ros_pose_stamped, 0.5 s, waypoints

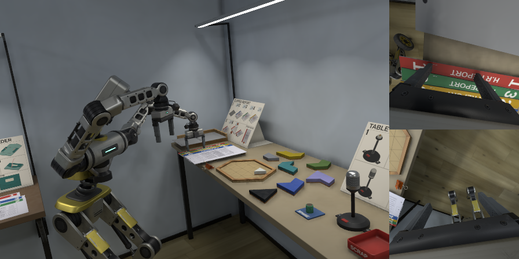R 401 37 268, 0 0 -100, 0 -100 0, 110. L 240 662 21, 1 1 -100, 71 70 1, 100. Base. Camera 1145 -1191 599, -43 88 -22, 90 41 -11
right_pose: {position: {x: 0.4010, y: 0.0369, z: 0.2683}, orientation: {x: -1.000, y: 0.000, z: 0.000, w: 0.001}}
right_gripper: {position: 0.1100}
left_pose: {position: {x: 0.2397, y: 0.6615, z: 0.0214}, orientation: {x: 0.385, y: 0.923, z: 0.004, w: 0.002}}
left_gripper: {position: 0.0998}
base: {forward: 0.0000, left: 0.0000, turn_left: 0.000}

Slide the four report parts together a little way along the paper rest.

right_pose: {position: {x: 0.4014, y: 0.0381, z: 0.2760}, orientation: {x: -1.000, y: 0.000, z: 0.000, w: 0.000}}
left_pose: {position: {x: 0.2346, y: 0.6570, z: 0.0173}, orientation: {x: 0.391, y: 0.921, z: -0.006, w: -0.004}}
left_gripper: {position: 0.1000}
base: {forward: 0.0001, left: -0.0002, turn_left: 0.000}
